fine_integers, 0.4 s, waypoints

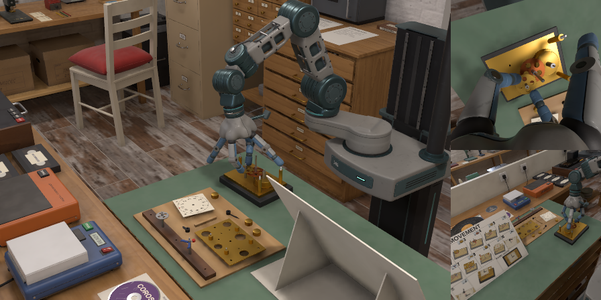R 462 -111 896, -9 19 -98, 87 50 2, 31, tips 0 -25 157, 118 0 143, 0 25 157, -118 0 143. Base. Camera 1292 1094 1725, -47 -75 -47, -84 54 -1
46206,-11104,89649,-14786,-25679,-1752,3092,0,-2516,15739,11788,0,14350,0,2476,15724,-11843,0,14312,0,0,0

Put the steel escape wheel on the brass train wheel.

46208,-11105,90202,-14785,-25681,-1752,3360,0,-2585,15745,12390,0,13883,0,2587,15729,-12361,0,13852,2,0,-1
